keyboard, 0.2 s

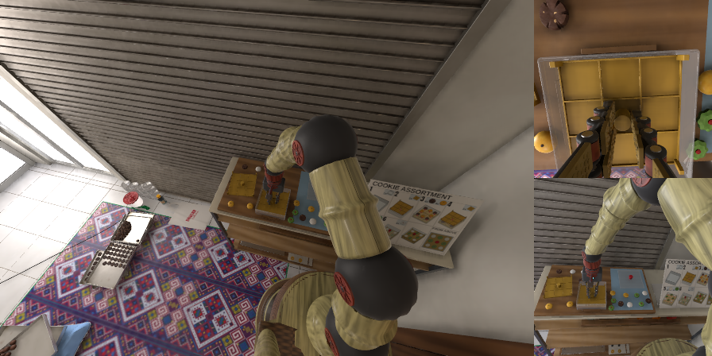R 25 876 463, 0 100 -2, 97 -1 -25, 18. Base. Camera 945, -1 83 56, 100 1 0

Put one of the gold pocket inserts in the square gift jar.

> f9 x9
